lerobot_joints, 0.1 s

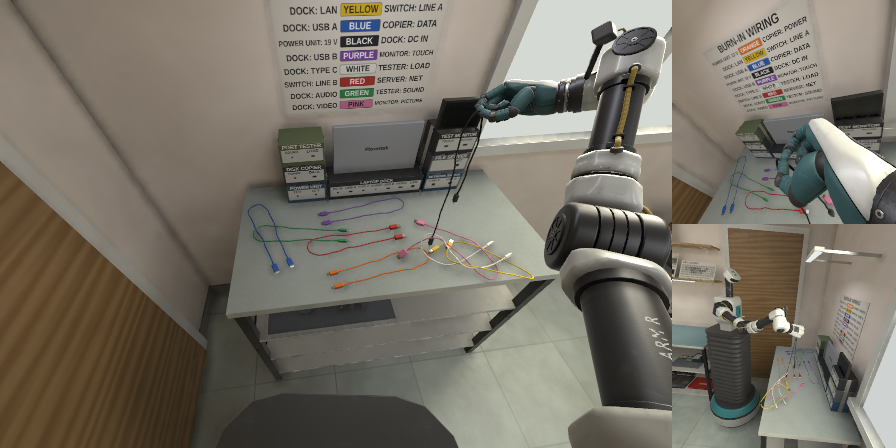R joints 73 28 50 71 -93 16, 653 -299 1239, -9 84 -53, 99 11 0, 0, tips 18 39 107, 19 50 108, 7 45 63, -10 43 56, -22 42 51. Torso joints 396. Base. Head 1 46. Camera 80 -3 1499, 68 2 -73, 2 -100 0
{"j1.pos": 73.4, "j2.pos": 28.1, "j3.pos": 50.4, "j4.pos": 71.2, "j5.pos": -93.5, "j6.pos": 16.1, "grip.pos": 0, "thumb_x.pos": 17.7, "thumb_y.pos": 39.0, "thumb_z.pos": 106.9, "index_x.pos": 19.3, "index_y.pos": 50.3, "index_z.pos": 108.2, "middle_x.pos": 6.5, "middle_y.pos": 44.8, "middle_z.pos": 62.7, "ring_x.pos": -9.9, "ring_y.pos": 43.1, "ring_z.pos": 56.2, "little_x.pos": -21.6, "little_y.pos": 41.8, "little_z.pos": 51.2, "t1.pos": 396.2, "forward.pos": 0.0, "left.pos": 0.0, "turn_left.pos": 0.0, "pan.pos": 1.3, "tilt.pos": 46.1}

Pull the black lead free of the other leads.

{"j1.pos": 78.4, "j2.pos": 26.8, "j3.pos": 41.3, "j4.pos": 67.4, "j5.pos": -91.6, "j6.pos": 11.7, "grip.pos": 0, "thumb_x.pos": 20.7, "thumb_y.pos": 60.6, "thumb_z.pos": 91.4, "index_x.pos": 24.5, "index_y.pos": 30.7, "index_z.pos": 91.8, "middle_x.pos": 6.5, "middle_y.pos": 44.6, "middle_z.pos": 62.9, "ring_x.pos": -10.1, "ring_y.pos": 43.0, "ring_z.pos": 55.9, "little_x.pos": -21.2, "little_y.pos": 41.8, "little_z.pos": 51.2, "t1.pos": 396.2, "forward.pos": 0.0, "left.pos": 0.1, "turn_left.pos": 0.0, "pan.pos": 1.3, "tilt.pos": 46.0}
